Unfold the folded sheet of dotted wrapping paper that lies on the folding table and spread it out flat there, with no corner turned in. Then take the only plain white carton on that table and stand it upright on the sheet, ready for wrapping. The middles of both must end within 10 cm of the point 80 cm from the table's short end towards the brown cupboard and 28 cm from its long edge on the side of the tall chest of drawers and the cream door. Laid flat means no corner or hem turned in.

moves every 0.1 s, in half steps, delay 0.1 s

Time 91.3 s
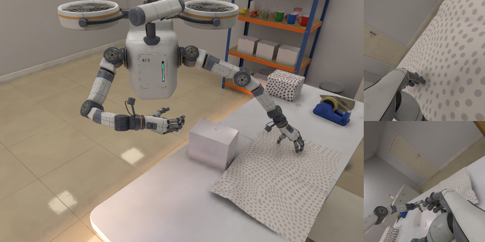C534 R494657493563507578577512437070t515505624i521589625m504589625r487590622l472592608e399669517 L647736535516597515424503566096t515512623i521404627m504394625r487393622l472397603e576643558

Li501499500
Li501503501
hold
Li501500500
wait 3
Li500502501
hold
Li501500500
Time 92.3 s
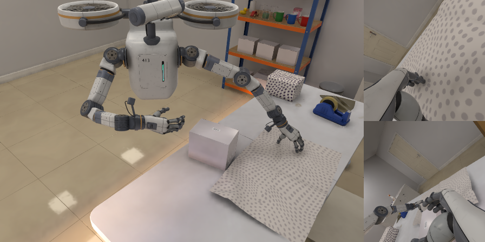C534 R494657493563507578577512437070t515505624i521589625m504589625r487590622l472592608e399669517 L647736535516597515425502566096t515512623i521404627m504394625r487393622l472397603e576643558

Li501498499
Li501496498
Li501496499
Li501498500
Lt500501500i501498500
